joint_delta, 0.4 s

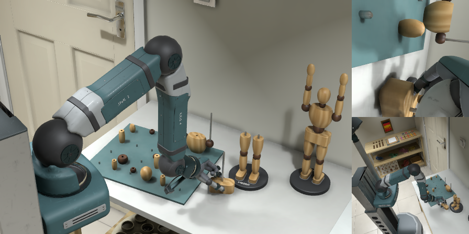R joints -4 62 120 -60 -62, 589 10 31, 56 -50 -66, 66 75 0, 22, tips 15 21 124, 15 72 125, 6 44 75. Torso joints 626. Camera -395 -1052 1194, 51 67 -54, 80 -60 0

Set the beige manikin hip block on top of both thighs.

R499500501500500483t500512498i501487498m500500495
